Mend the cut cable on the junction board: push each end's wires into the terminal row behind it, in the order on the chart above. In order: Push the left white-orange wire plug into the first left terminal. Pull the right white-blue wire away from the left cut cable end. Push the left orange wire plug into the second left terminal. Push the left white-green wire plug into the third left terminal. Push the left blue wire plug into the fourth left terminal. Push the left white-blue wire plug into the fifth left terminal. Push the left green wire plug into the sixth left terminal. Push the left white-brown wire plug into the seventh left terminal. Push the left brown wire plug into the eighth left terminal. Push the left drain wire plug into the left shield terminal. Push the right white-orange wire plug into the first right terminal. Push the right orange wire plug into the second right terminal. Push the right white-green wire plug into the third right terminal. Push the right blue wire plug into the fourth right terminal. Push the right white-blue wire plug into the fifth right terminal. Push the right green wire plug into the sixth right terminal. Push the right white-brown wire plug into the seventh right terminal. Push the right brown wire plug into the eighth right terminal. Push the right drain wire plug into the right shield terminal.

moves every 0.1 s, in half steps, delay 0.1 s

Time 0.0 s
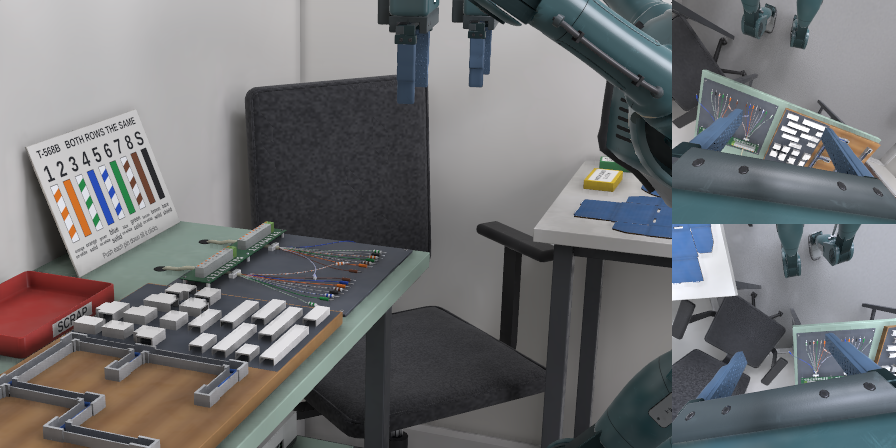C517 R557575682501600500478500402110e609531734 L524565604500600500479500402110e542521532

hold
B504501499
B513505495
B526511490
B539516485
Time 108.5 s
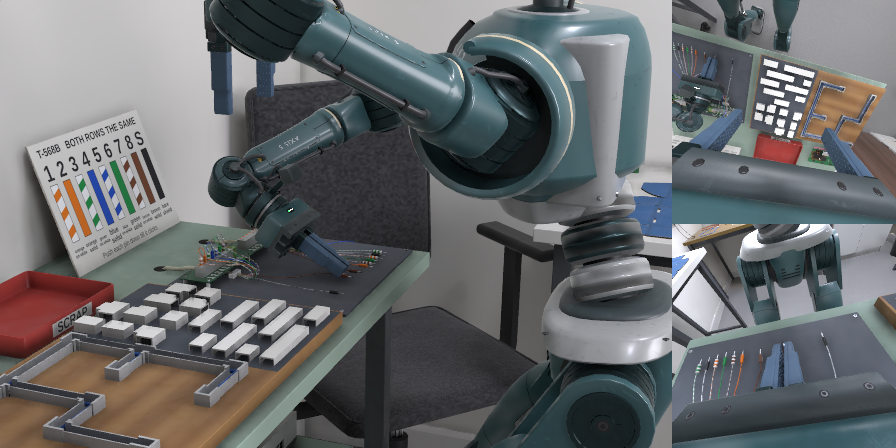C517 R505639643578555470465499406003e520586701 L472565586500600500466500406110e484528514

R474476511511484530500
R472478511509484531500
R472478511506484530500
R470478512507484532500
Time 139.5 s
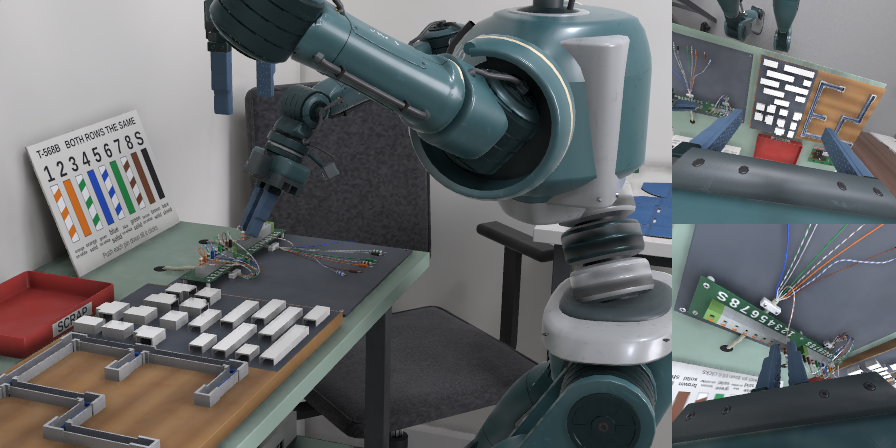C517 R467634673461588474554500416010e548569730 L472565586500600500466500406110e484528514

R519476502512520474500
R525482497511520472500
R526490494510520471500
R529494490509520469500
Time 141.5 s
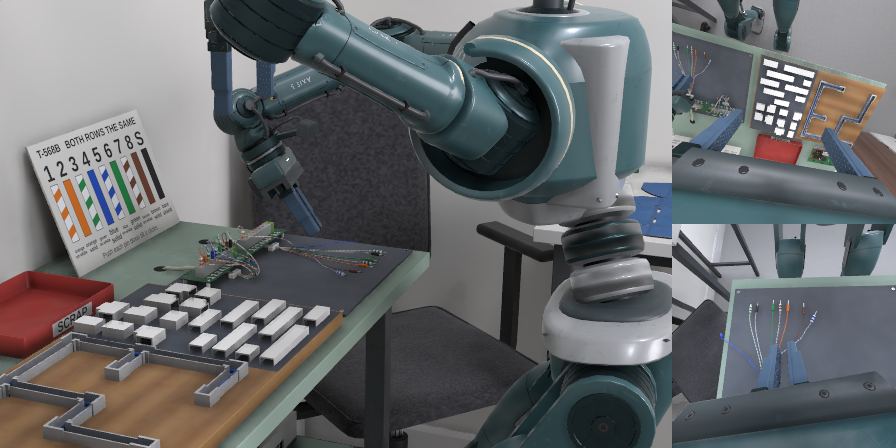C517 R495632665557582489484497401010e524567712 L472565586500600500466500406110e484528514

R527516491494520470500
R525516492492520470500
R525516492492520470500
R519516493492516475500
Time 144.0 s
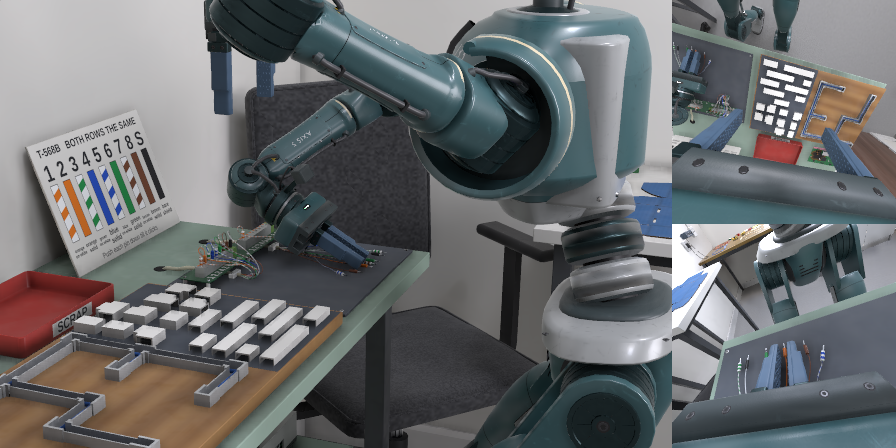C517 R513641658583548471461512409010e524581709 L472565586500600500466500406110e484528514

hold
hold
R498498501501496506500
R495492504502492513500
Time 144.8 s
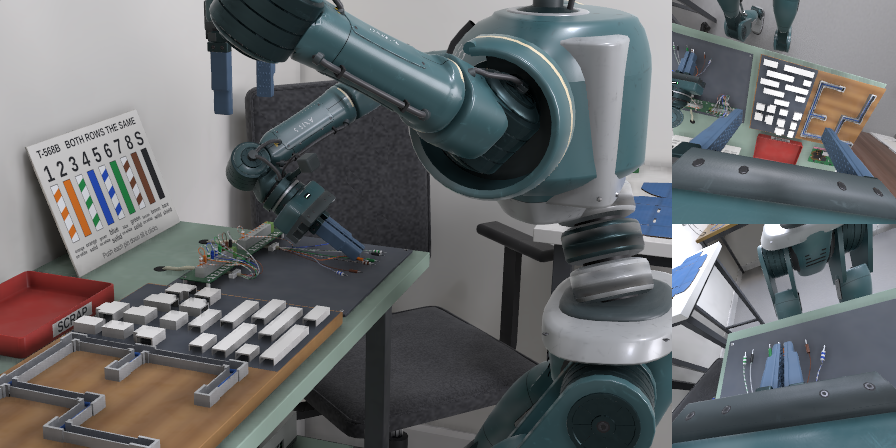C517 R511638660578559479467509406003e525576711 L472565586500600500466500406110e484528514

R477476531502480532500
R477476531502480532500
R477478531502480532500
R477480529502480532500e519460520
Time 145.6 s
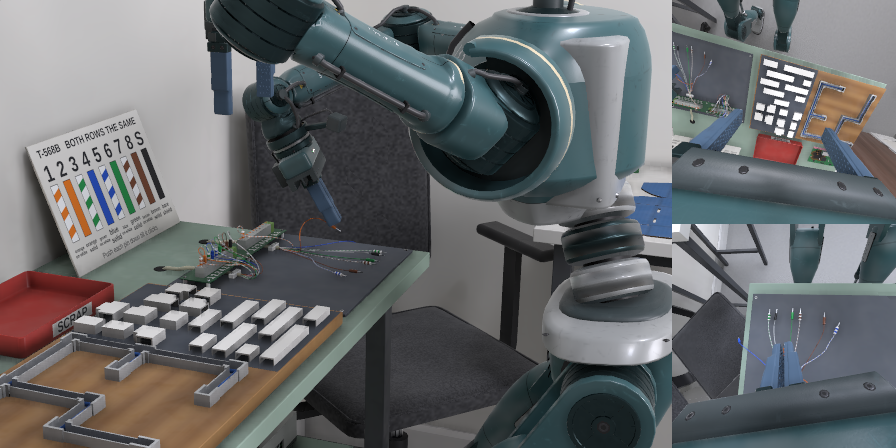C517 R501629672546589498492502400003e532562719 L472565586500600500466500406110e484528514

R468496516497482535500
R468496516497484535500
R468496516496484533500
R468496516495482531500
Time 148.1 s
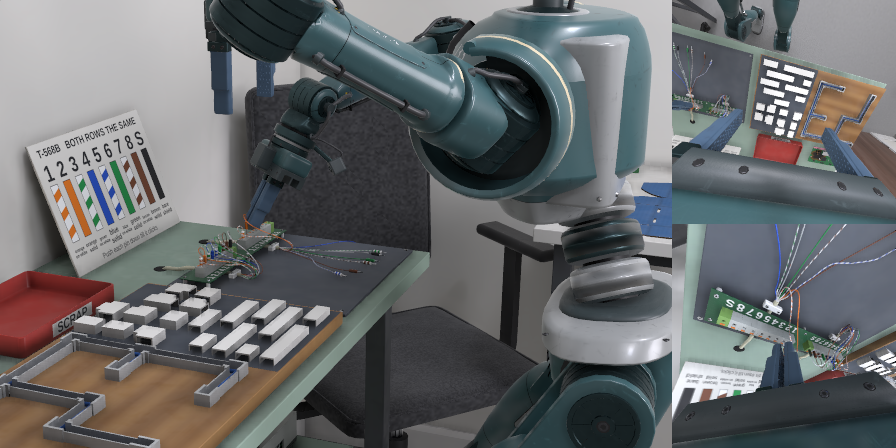C517 R468632675456587479543499410003e551568731 L472565586500600500466500406110e484528514

R498510501
R498508501
R500506500
hold
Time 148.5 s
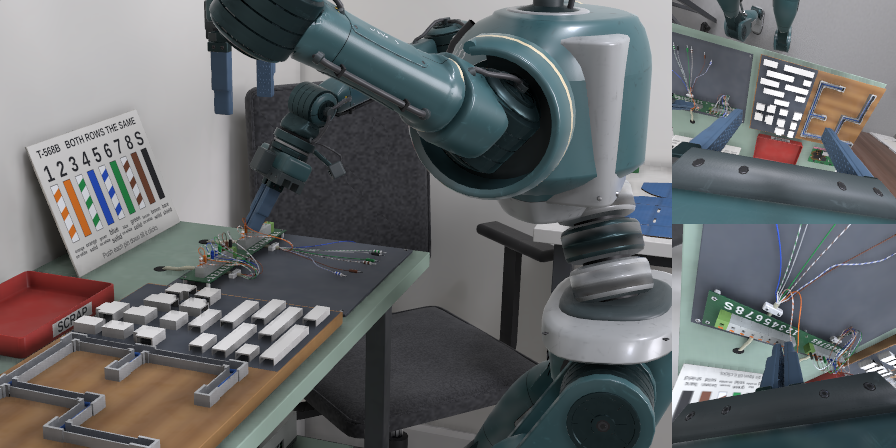C517 R468634675456587479543500410003e550568731 L472565586500600500466500406110e484528514

hold
R500508500
R500512500
R500514500
R500516500
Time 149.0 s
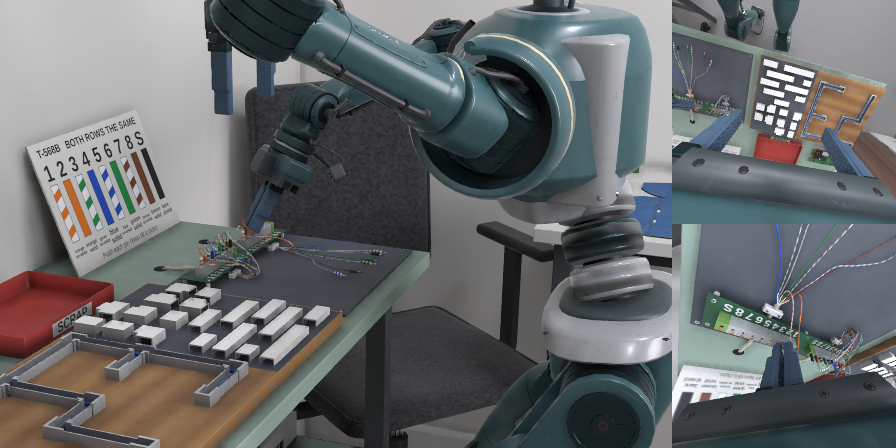C517 R468635675456587479543500410003e551569731 L472565586500600500466500406110e484528514

hold
hold
R500506500
R500502500
R500500500
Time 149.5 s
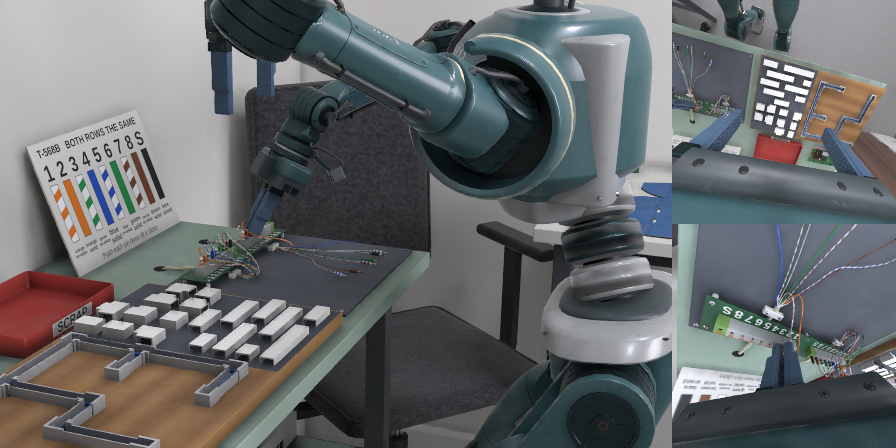C517 R468635675456587479543500410003e551569731 L472565586500600500466500406110e484528514

R500498500
hold
R500498500500500500510
R500498500500500500507
hold
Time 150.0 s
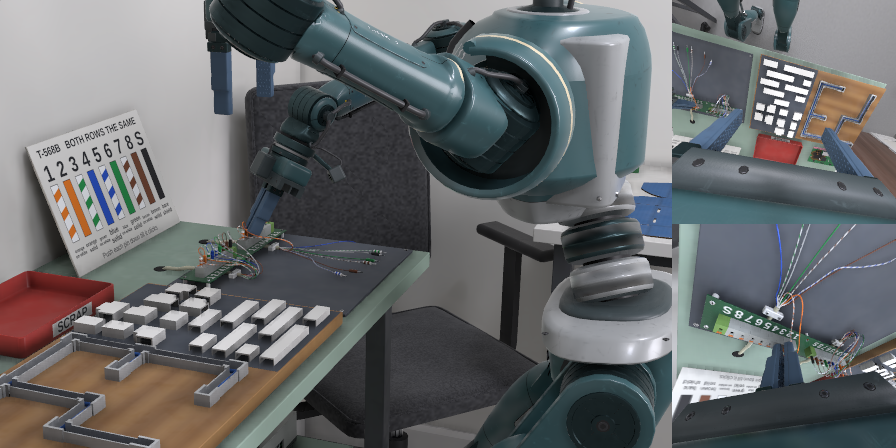C517 R468635675456587479543500410006e550569731 L472565586500600500466500406110e484528514

hold
hold
hold
R505490502505504491500
R511478504507510483500
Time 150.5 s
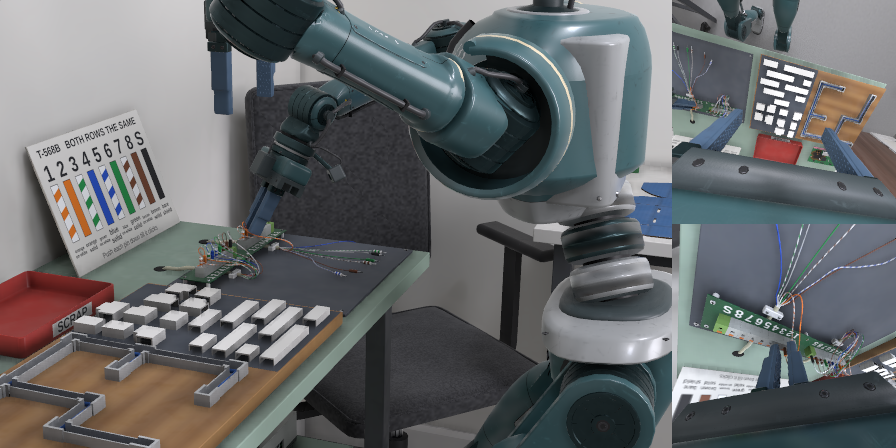C517 R468635675456587479543500410010e550569731 L472565586500600500466500406110e484528514

R517472503508514476500
R524476504510516471500
R530482503510518466500
R534490501508518467500
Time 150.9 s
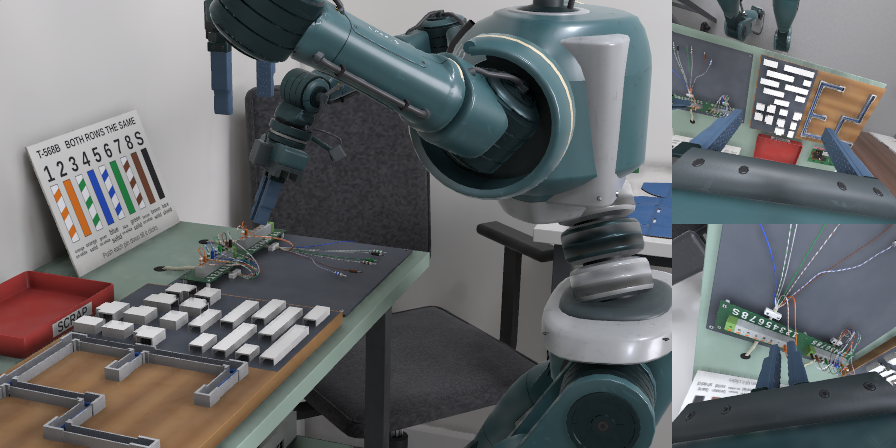C517 R471630676469594488535499406010e546564729 L472565586500600500466500406110e484528514

R534494501507518468500
R535496503506518466500
R537494502506518466500
R536494500507518465500
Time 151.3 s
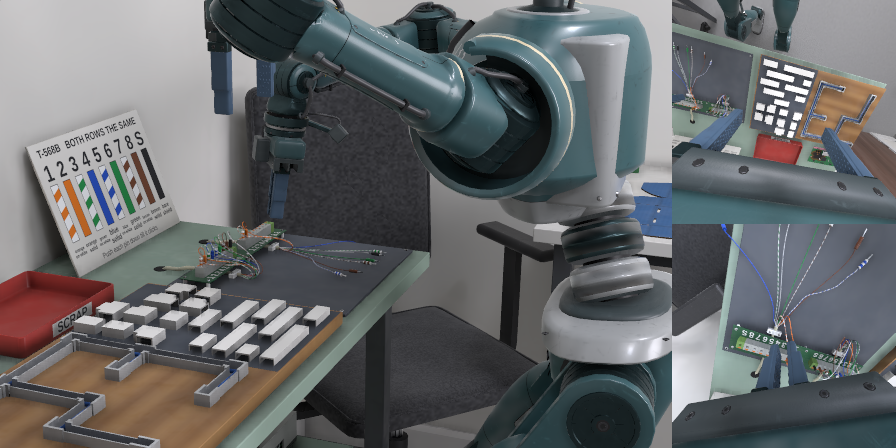C517 R479629677492600496522497402010e540561726 L472565586500600500466500406110e484528514

R534494501508518467500
R534496501507518468500
R535502503503518465500
R534508501498518465500
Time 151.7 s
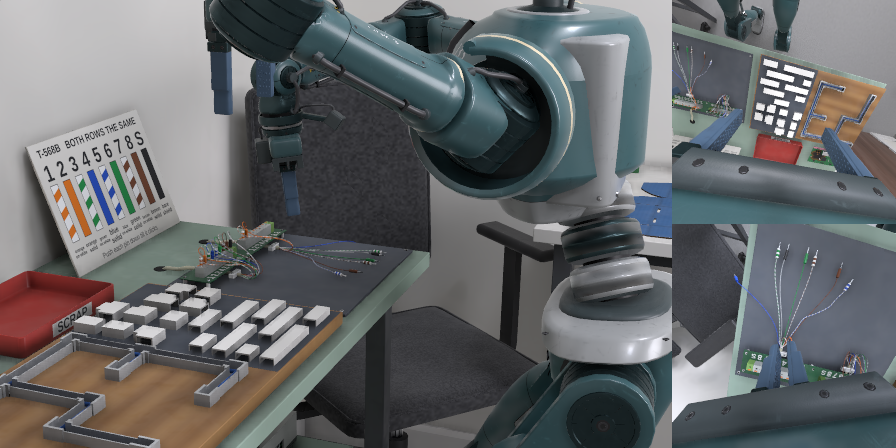C517 R486627677515599500509499400010e536560722 L472565586500600500466500406110e484528514

R534512501497518466500
R534512501498518468500e488510493
R535514503497518466500e489514492
R534514501497518466500e492516493
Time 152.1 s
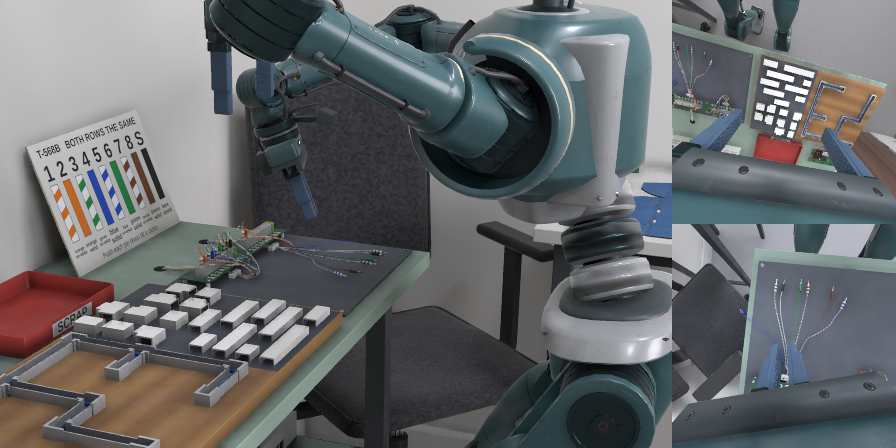C517 R493629677539592496495498400010e533562720 L472565586500600500466500406110e484528514

R535516503497516466500
R532514502495516467500
R532516502495518467500
R532518502495518467500
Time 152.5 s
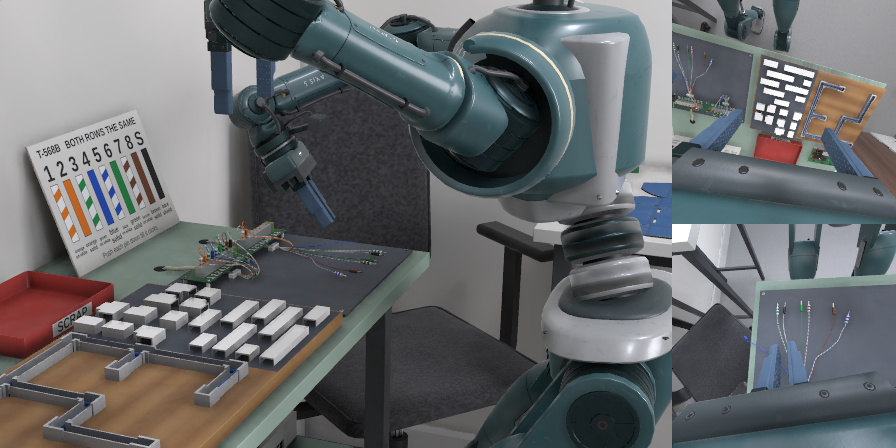C517 R500632678559580488482498402010e531566719 L472565586500600500466500406110e484527514

R533518504493518468500
R530518503491518469500
R524516504492514475500
R519514502495510480500
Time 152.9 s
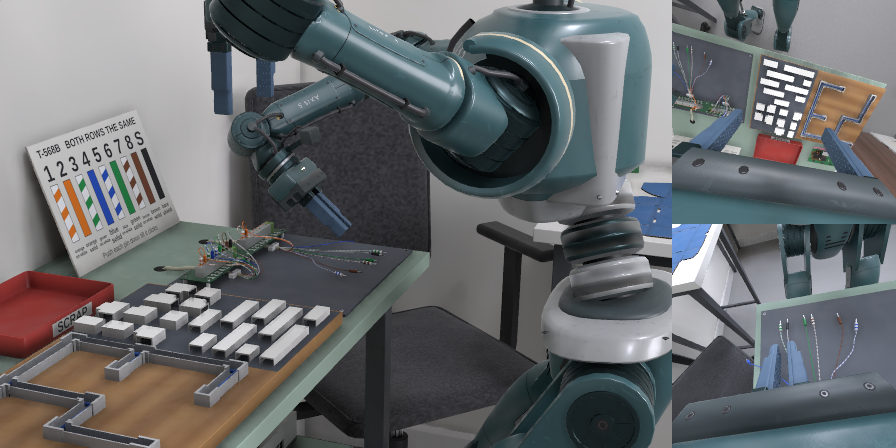C517 R507636678573563476469499405010e531573718 L472565586500600500466500406110e484527514

R512508501496506487500
R506504499
R503502501499502498500
hold
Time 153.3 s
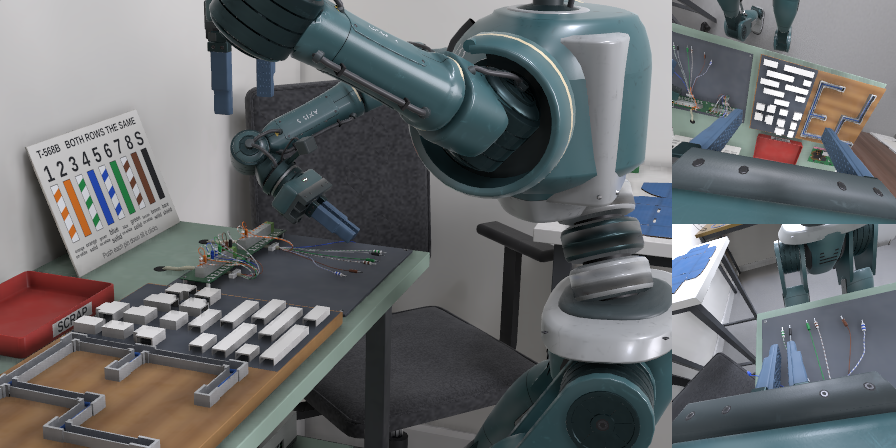C517 R509638679578555470464500407010e531576717 L472565586500600500466500406110e484527514

hold
hold
R511502495493500499500
R524502490488500499500
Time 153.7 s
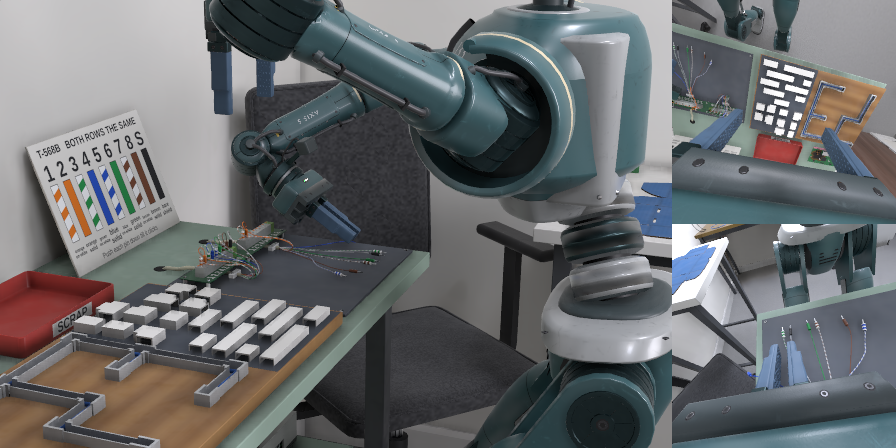C517 R510638679578554469463500407010e531576717 L472565586500600500466500406110e484527514

R536506487484500499500
R536506487481500498500
R530510489486500498500e517506512
R520510495491500500500
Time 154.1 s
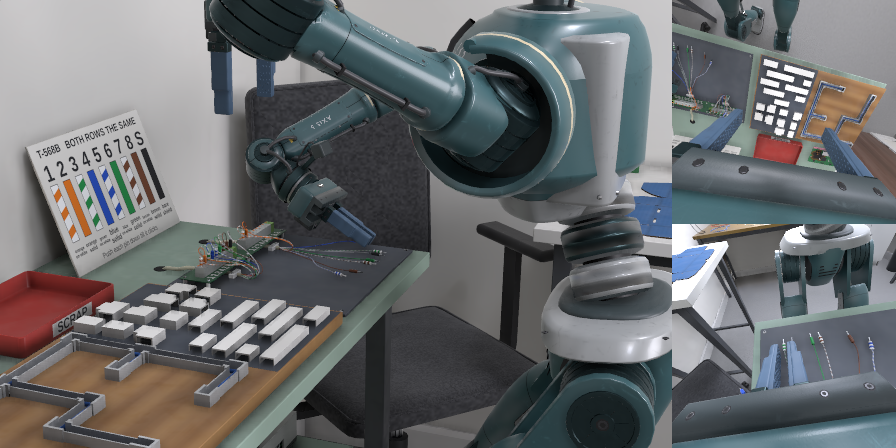C517 R517639676579549463463489408010e536579720 L472565586500600500466500406110e484527514

R509510496496500500500
R504508498
R502506499
hold
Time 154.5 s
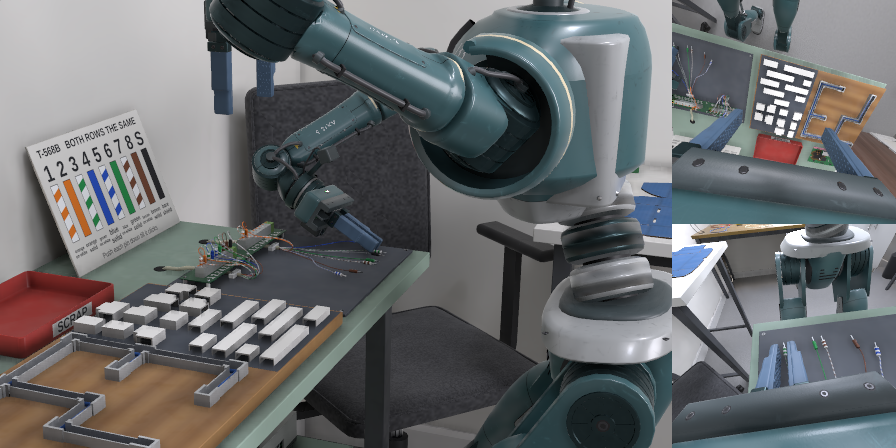C517 R519641676579548461463486408011e537579721 L472565586500600500466500406110e484528514

hold
R502500499
hold
R503498501
hold
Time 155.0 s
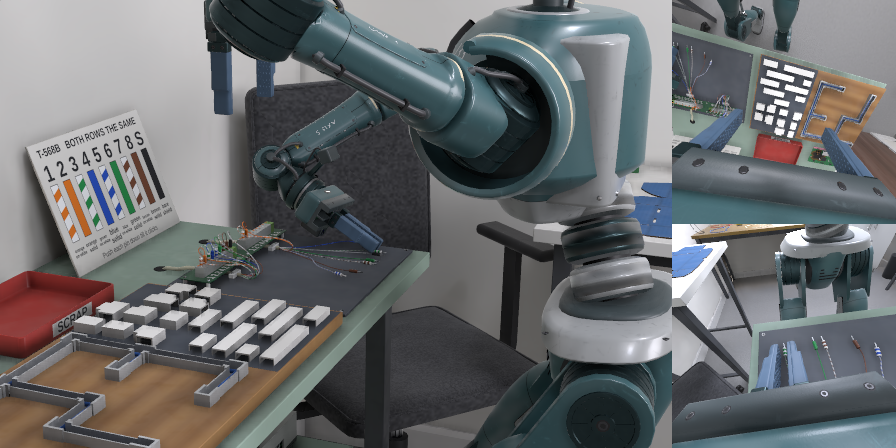C517 R519641675579548461463486408010e537580721 L472565586500600500466500406110e484528514

R502502499
R502504499
hold
hold
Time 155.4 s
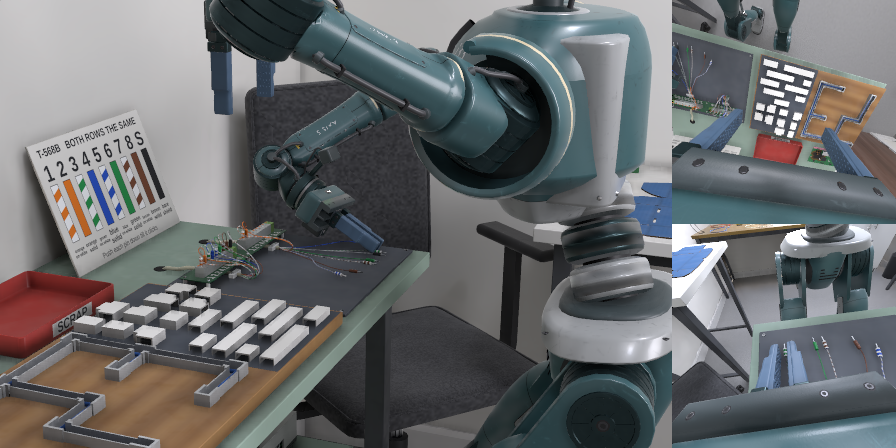C517 R519641675579548461463487408010e538579721 L472565586500600500466500406110e484528514

R500502500500500500489
hold
hold
hold
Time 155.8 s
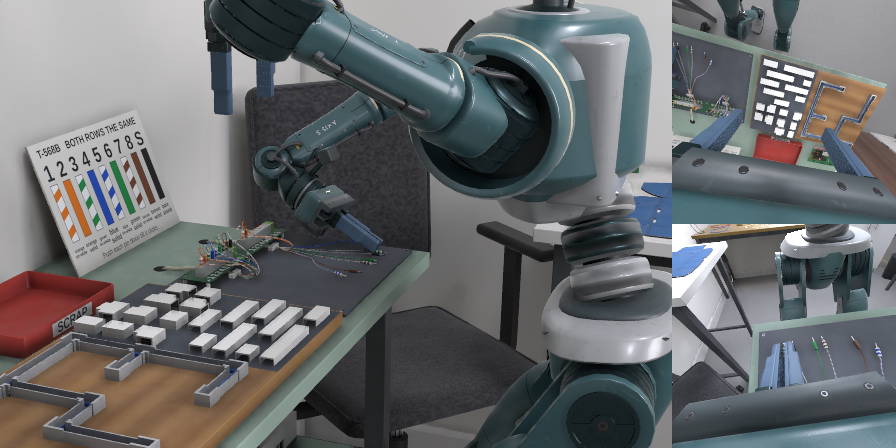C517 R519641675579548461463486408004e537580721 L472565586500600500466500406110e484528514

R498498501504498505500
R494490501508494512500
R485480501511492522500
R477474503514490529500
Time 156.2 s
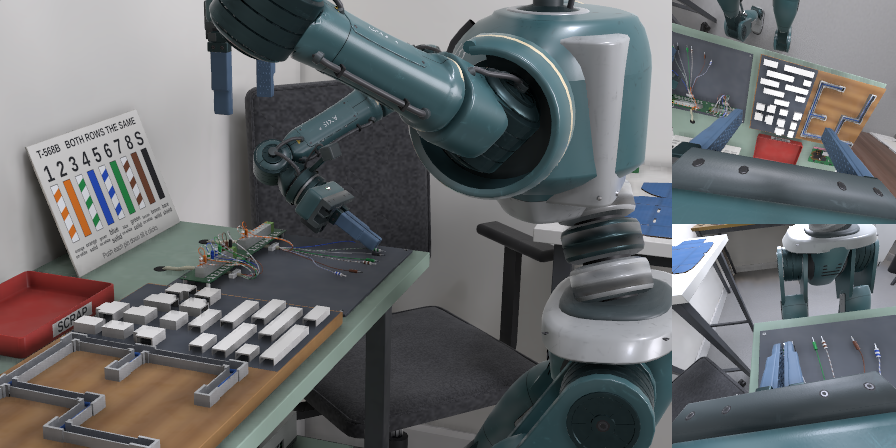C517 R518639676577554465466488407003e538578722 L472565586500600500466500406110e484528514

R470472503515486531500
R466474503514484533500
R464476504514484533500
R463476507512486534500
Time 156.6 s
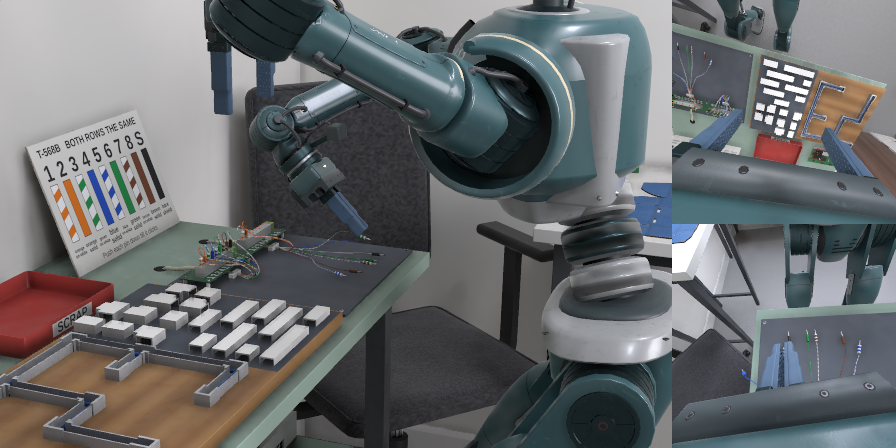C517 R512634676565573479479491403003e538571723 L472565586500600500466500406110e484528514

R465476506512486534500
R464480504510486535500e502464504
R462484505508486534500
R462490505503484534500
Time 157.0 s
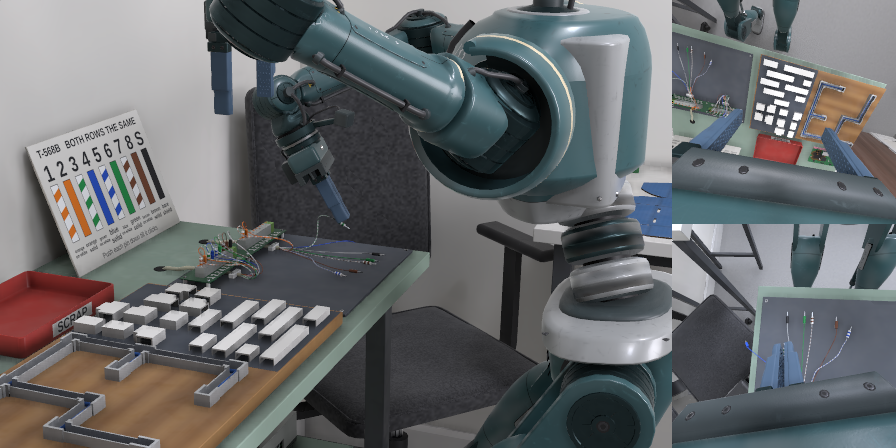C517 R504630677546588491491495401003e538564724 L472565586500600500466500406110e484528514

R463492507502484535500
R463494507502484535500
R461496506500484536500
R461496506499482534500
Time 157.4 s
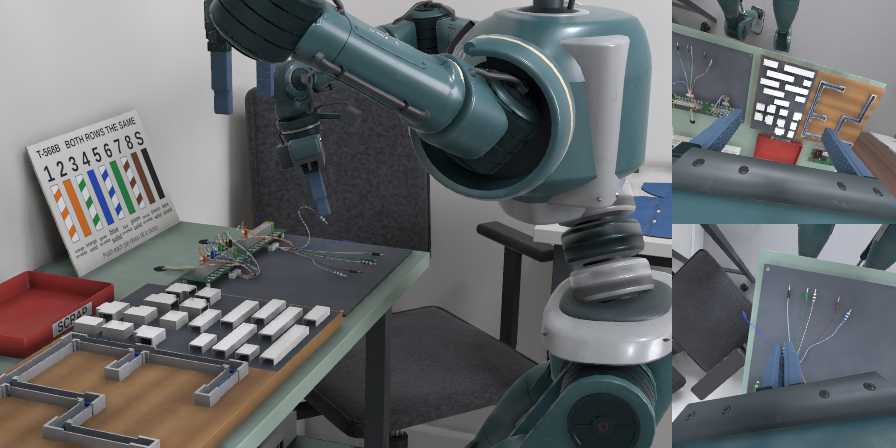C517 R496628678524597496503495400003e541561726 L472565586500600500466500406110e484528514

R461496508500482536500
R461496506500484536500
R461496506500484536500
R460498504497484535500
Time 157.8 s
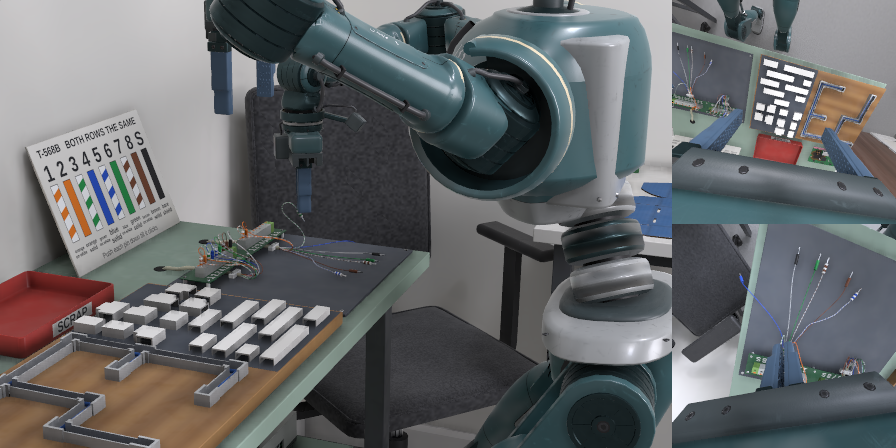C517 R488627680499600497517497401003e545561728 L472565586500600500466500406110e484528514

R457502503497484535500
R455506500494484534500
R454510496493482535500
R452514492490482534500
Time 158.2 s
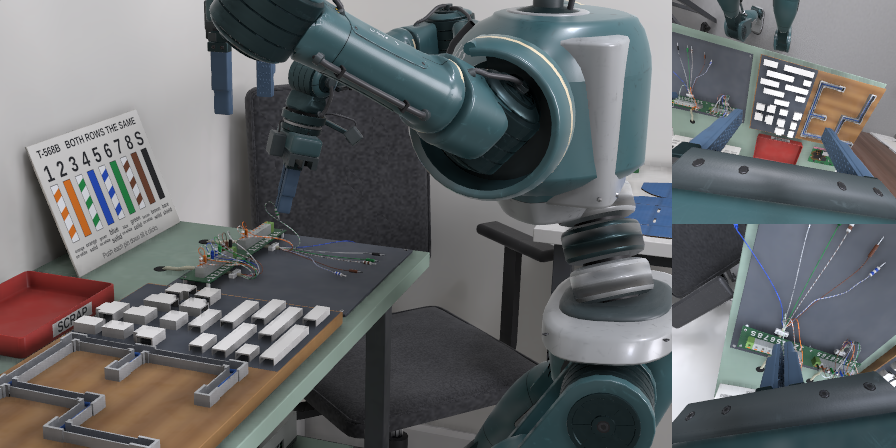C517 R479628680475597492529499404003e550563731 L472565586500600500466500406110e484528514

R455514491490484529500
R463510493492488524500
R476506496494492519500
R486504498496496511500
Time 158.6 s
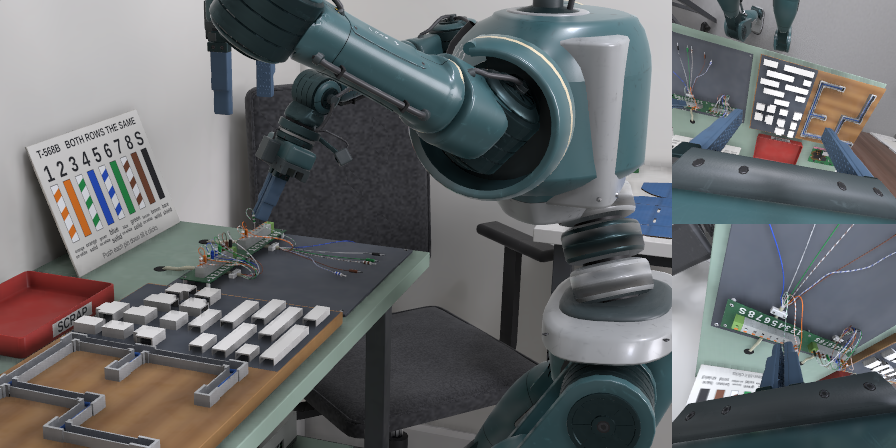C517 R471630678458589482539500408003e553567732 L472565586500600500466500406110e484528514

hold
hold
R500502500
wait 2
R500500500500498500500
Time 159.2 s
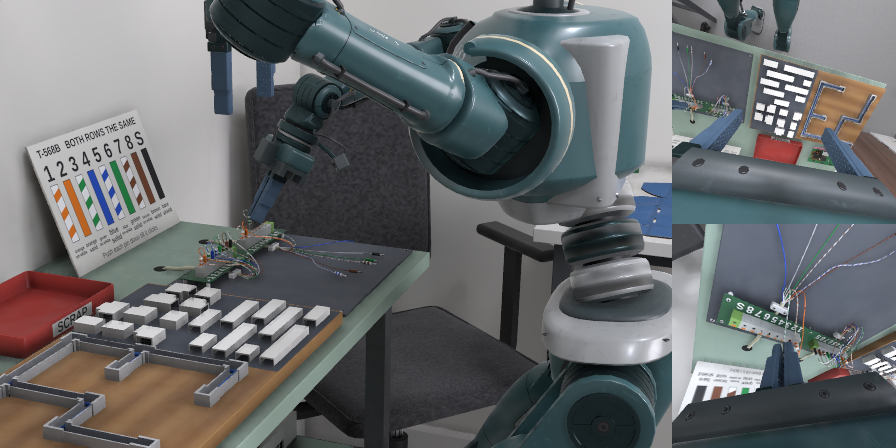C517 R469631678456588481540500408003e553568732 L472565586500600500466500406110e484528514

hold
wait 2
R500504500
R502506499
R502510499
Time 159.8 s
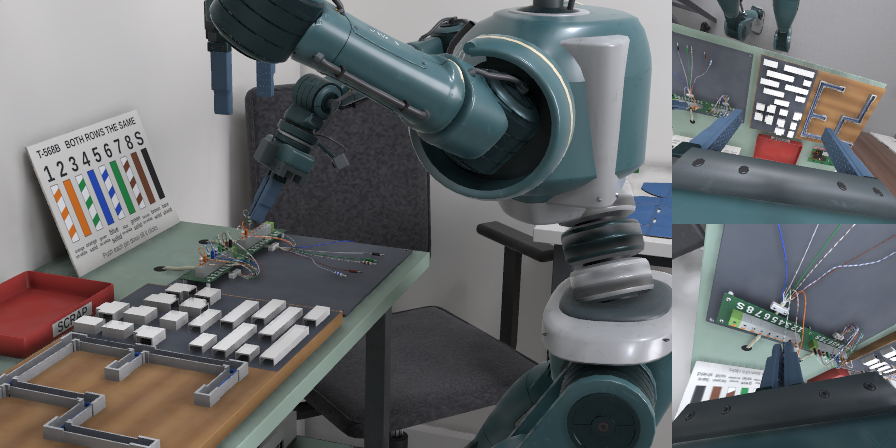C517 R469631678456587480541500409003e553568732 L472565586500600500466500406110e484528514

R500512500
R500512500
R500508500
R500506500
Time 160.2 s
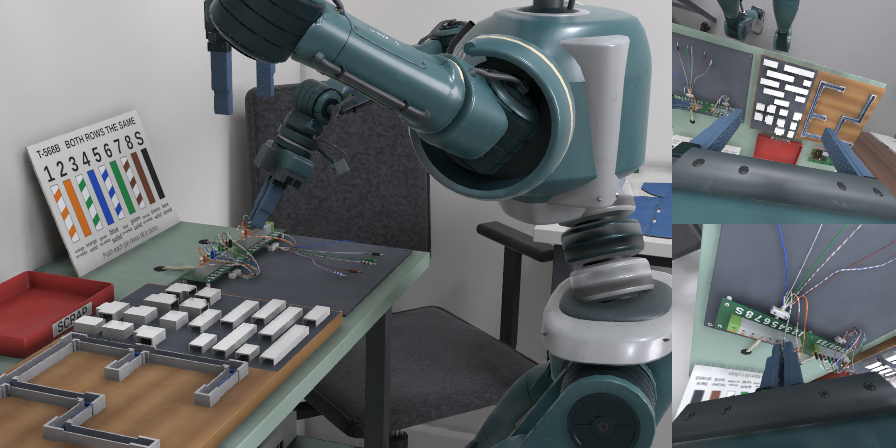C517 R469633678456588480540500409003e553569732 L472565586500600500466500406110e484528514

R500506500
R500506500
hold
hold
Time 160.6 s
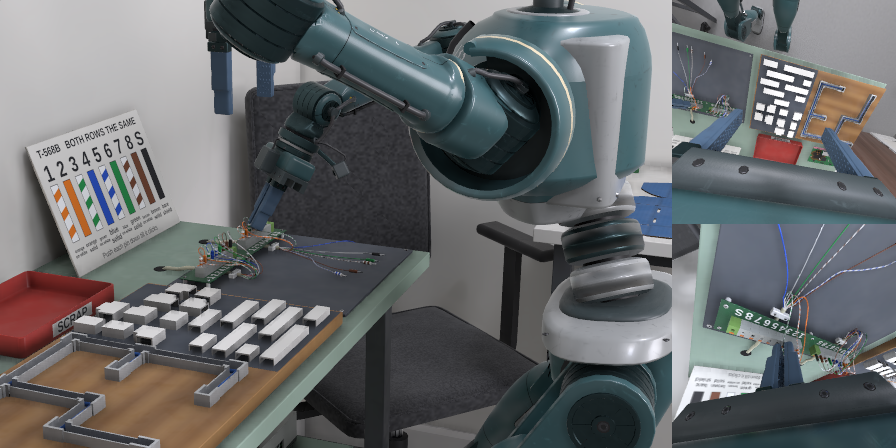C517 R469634678455587480541500409003e553570732 L472565586500600500466500406110e484528514

hold
R500506500
R500512500
R500514500
R500514500e497500499
R500510500e497498499
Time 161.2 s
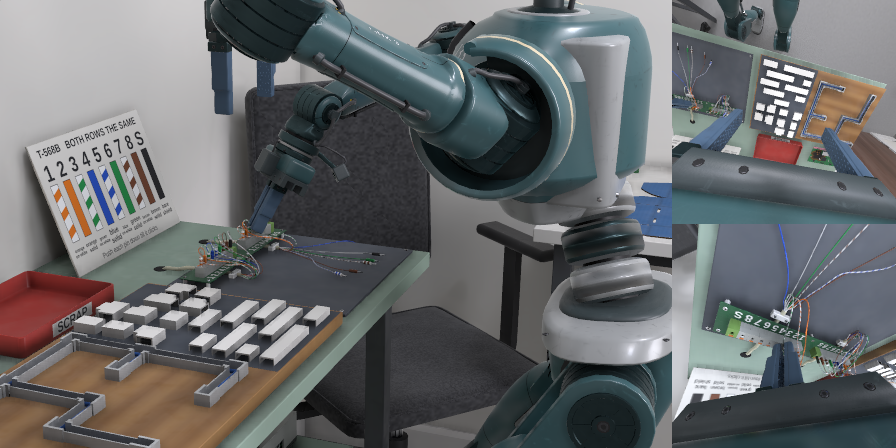C517 R469635678455587480541500409003e553570732 L472565586500600500466500406110e484528514

Re497500499
hold
hold
R500506500
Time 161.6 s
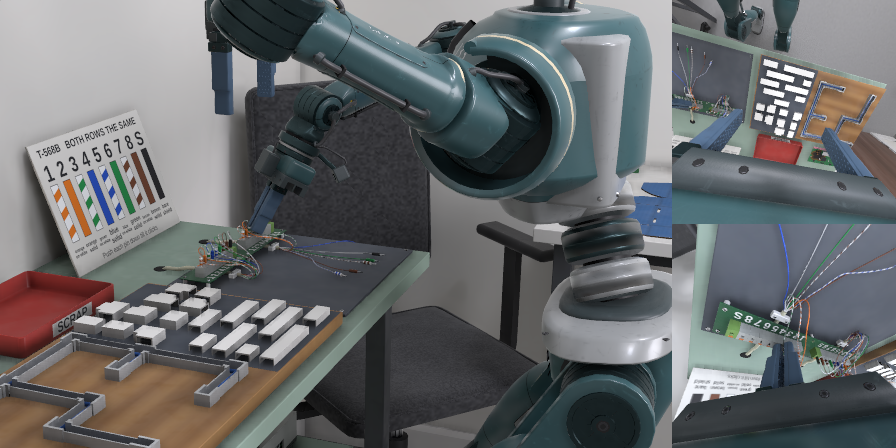C517 R469635678455587480541500409003e553570732 L472565586500600500466500406110e484528514

R500502500
R500500500
R500498500
hold
R500498500500500500510
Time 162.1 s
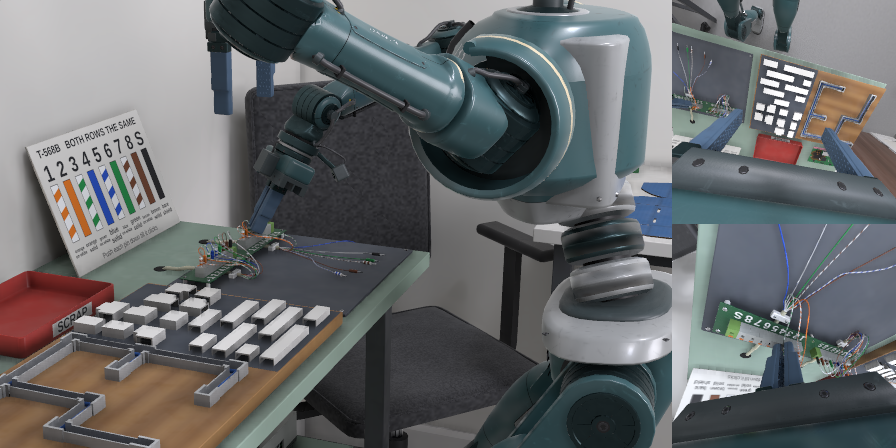C517 R469635678456588480541500409003e553570732 L472565586500600500466500406110e484528514

R500498500500500500507
hold
hold
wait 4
R508488503503500496500
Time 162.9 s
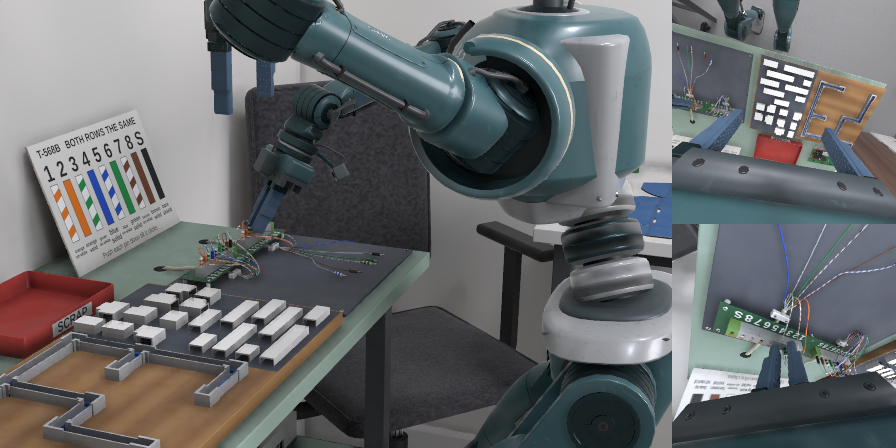C517 R469635678456588480541500409010e553569732 L472565586500600500466500406110e484528514

R516476505505498491500
R530470507507494483500
R546474511509492478500
R558484514514490473500
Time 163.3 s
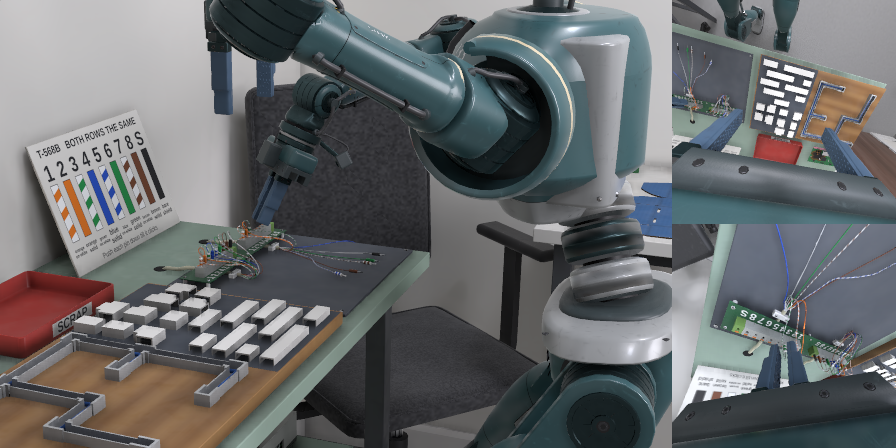C517 R473631679462591482542500409010e553567732 L472565586500600500466500406110e484528514

R565496515516488470500
R570514515517488467500
R571528517517488467500
R570538515518490469500e493498499
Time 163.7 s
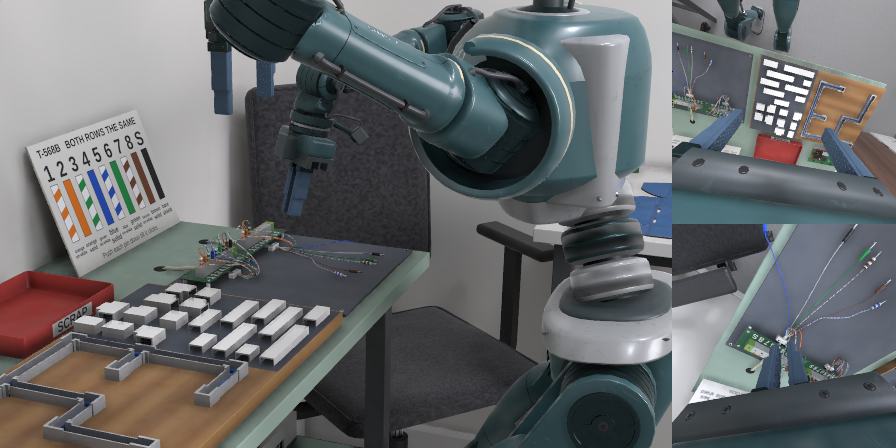C517 R486630682482598490549501413010e554563732 L472565586500600500466500406110e484528514

R563540514517490472500e487498495
R547534510514492478500
R533526508508494485500
R518516505505498491500
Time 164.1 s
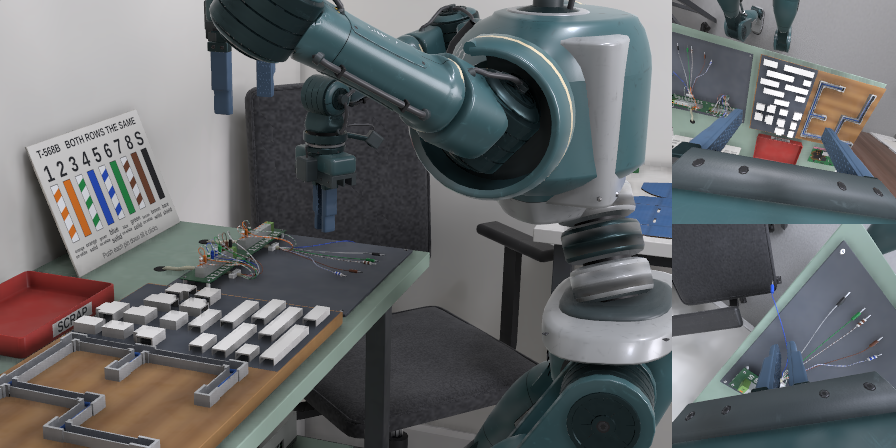C517 R498637685502600501555500417010e552563732 L472565586500600500466500406110e484528514

R508508503
R503502501502500499500
hold
hold
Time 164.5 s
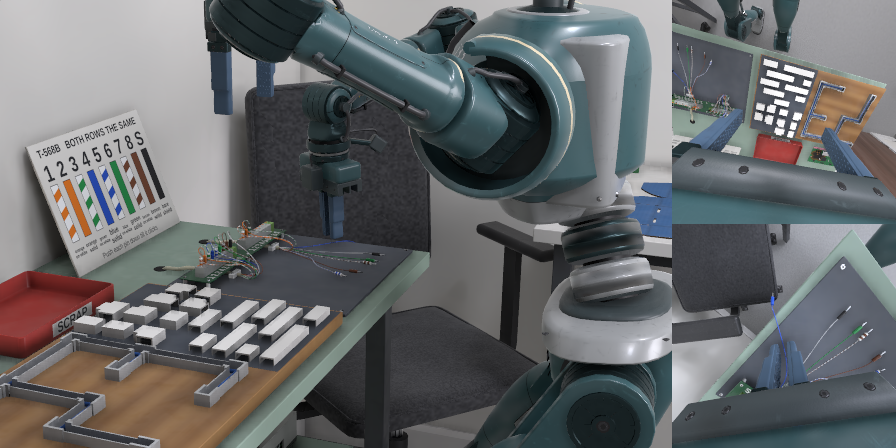C517 R501640686506600504556500417010e552564731 L472565586500600500466500406110e484528514

R506502504
R512504507498500501500
R517508512
R516508514499500503500
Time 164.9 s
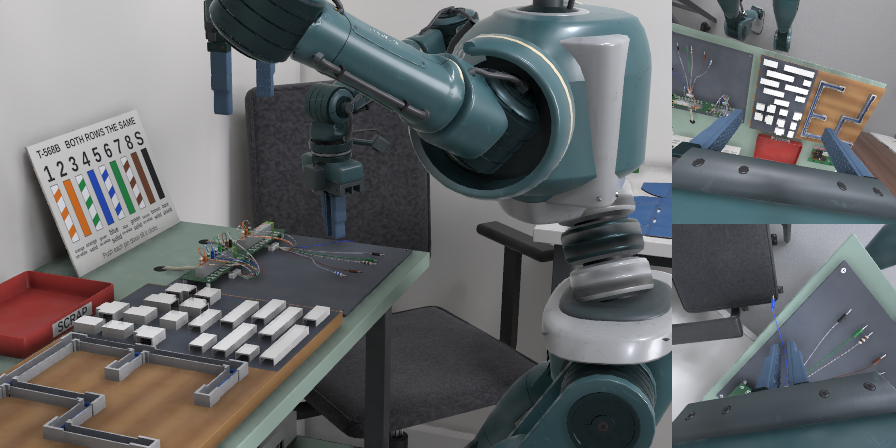C517 R502640686505600504557500418010e553564732 L472565586500600500466500406110e484528514

R512510510
R508510507
R504510505
R504506503
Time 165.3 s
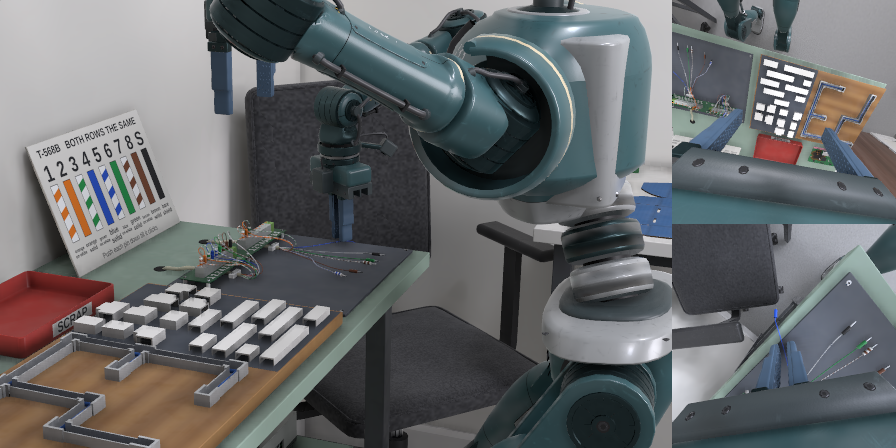C517 R505642689504600503557500418010e557565733 L472565586500600500466500406110e484528514

R501504502
R500502500
hold
hold
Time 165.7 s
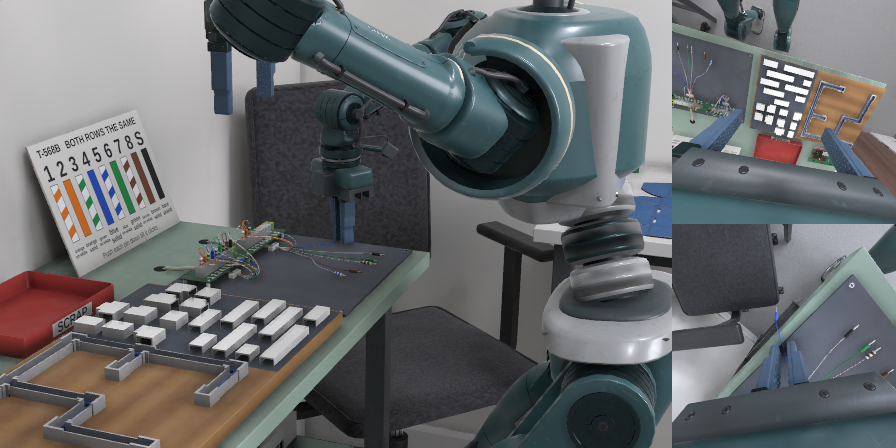C517 R505643689504600503557500418010e557565734 L472565586500600500466500406110e484528514

R500500500500500500489
hold
hold
hold
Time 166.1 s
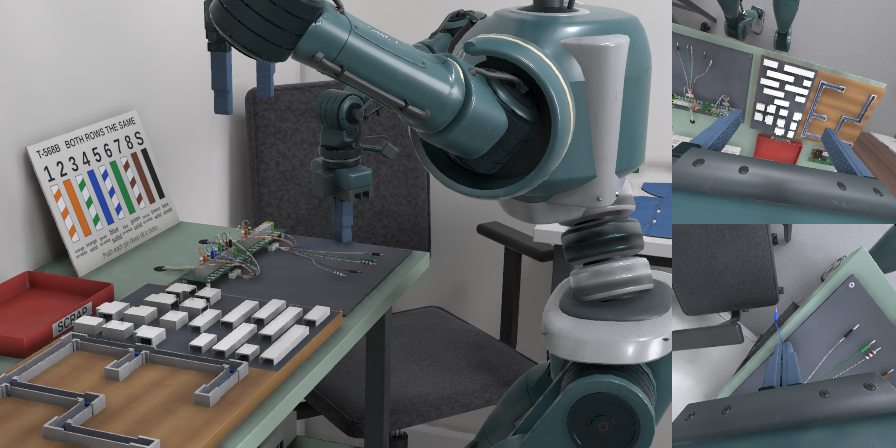C517 R505643689504600503557500418000e557565734 L472565586500600500466500406110e484528514

hold
hold
R499494498503500496500
R498486496505502488500
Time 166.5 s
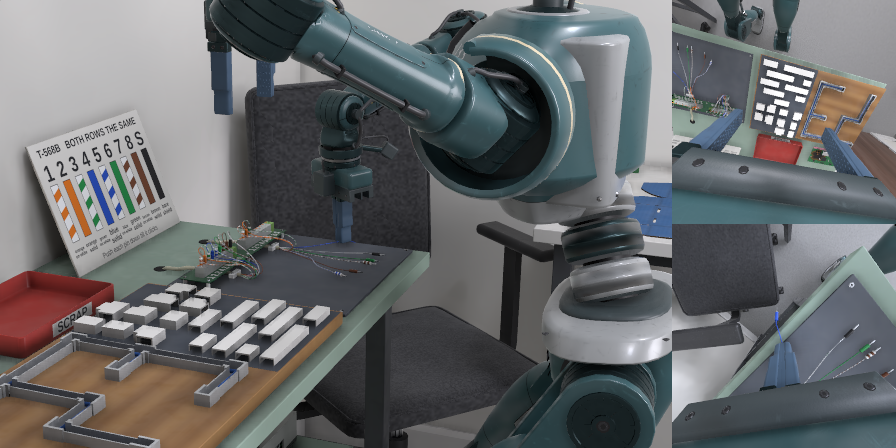C517 R505643689505600503557500418000e557565734 L472565586500600500466500406110e484528514

R496478495511506481500
R495472494515508475500
R497470488516512474500
R499474485513516476500
